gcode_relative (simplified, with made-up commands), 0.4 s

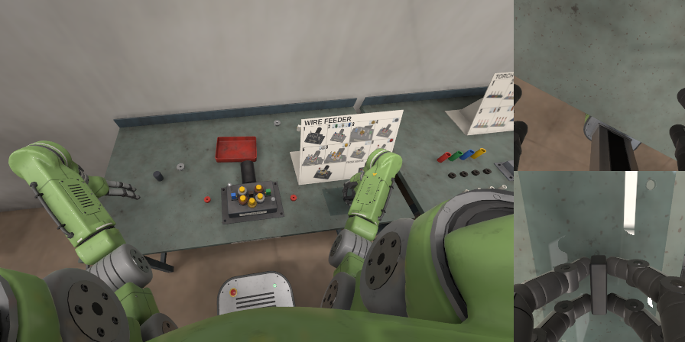R 392 -444 56, 0 1 -100, -100 1 0, 8, tips 18 -12 146, 18 12 146, -18 11 146, -18 -12 146. L 419 422 206, 0 0 -100, 49 -87 0, 126, tips 18 74 147, 18 -74 147, -18 -74 147, -18 74 147. Base. Head -8 58. Camera 101 -10 825, 52 -7 -85, -14 -99 0

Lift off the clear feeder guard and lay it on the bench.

T1 G91 G1 X0.5 Y-1.8 Z-17.9 A0.0 B0.0 C0.0 S0.0
T2 G91 G1 X0.1 Y-0.4 Z0.1
